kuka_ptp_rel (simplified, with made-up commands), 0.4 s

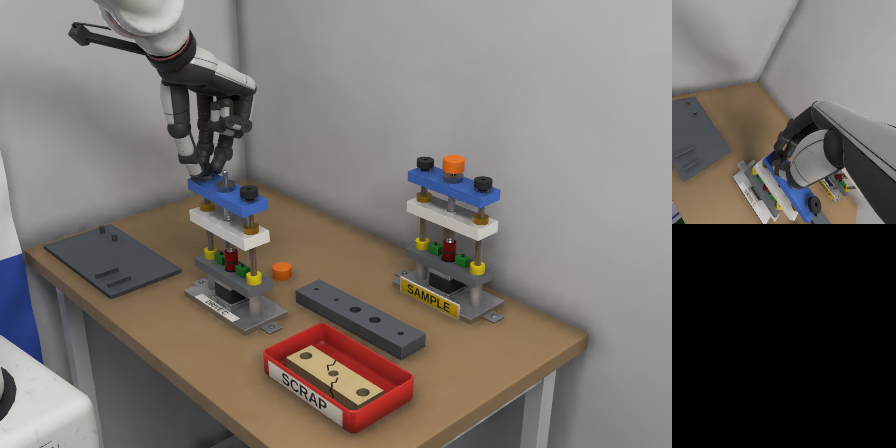R joints -14 -3 127 1 23 -14, 553 152 220, 0 0 -100, 96 29 0, 13, tips 21 49 176, 34 84 177, 8 84 178, -15 61 80, -31 60 72. Torso joints 531. Base. Camera -166 -754 651, 67 61 -42, 66 -75 -1

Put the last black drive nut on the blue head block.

PTP_REL {A1 -5.24, A2 -0.02, A3 -0.03, A4 -31.86, A5 4.33, A6 42.68}
GRIP(0.0)
